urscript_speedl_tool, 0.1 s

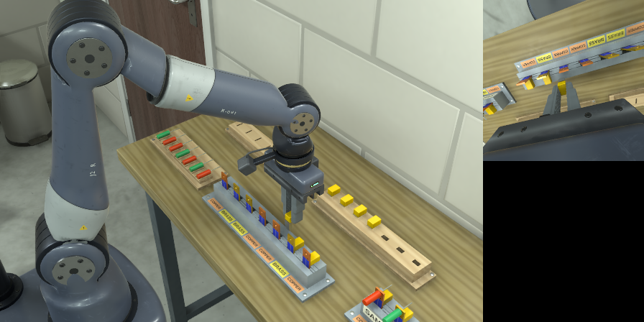R 62 733 761, 1 100 0, -57 0 82, 14. Base. Camera 827, -3 62 78, 100 4 0

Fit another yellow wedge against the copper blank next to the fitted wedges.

speedl(in_tool([0.038, 0.028, 0.020, 0.00, 0.00, 0.00]), a=5)
rq_move(255)
set_base([0.000, 0.000, 0.00])
